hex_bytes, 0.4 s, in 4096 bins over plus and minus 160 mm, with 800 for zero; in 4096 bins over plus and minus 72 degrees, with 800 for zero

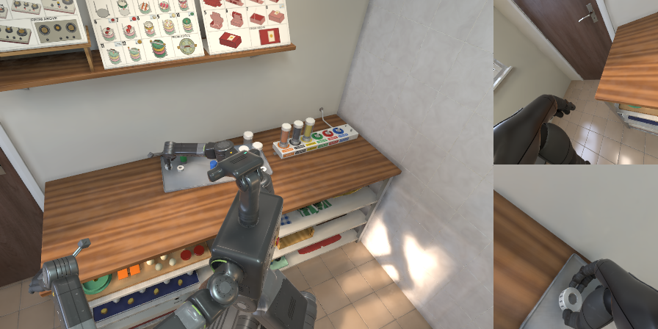R -399 1196 1278, 0 100 0, -37 0 93, 32, tips 15 21 124, 24 69 125, 6 69 125, -10 40 61, -21 39 55. L -549 955 439, 0 100 0, 95 0 -31, 96, tips 15 12 123, 21 -106 124, 4 -106 125, -13 -107 122, -28 -104 102. Base. Camera 2064, 3 68 74, 100 -4 0

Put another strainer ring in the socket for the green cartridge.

5C18A53767FA800730D1E80080080080080080080080080080280A7D47FD8087E6800800800800800800000800800800800800800800800800800800800800800800800800800
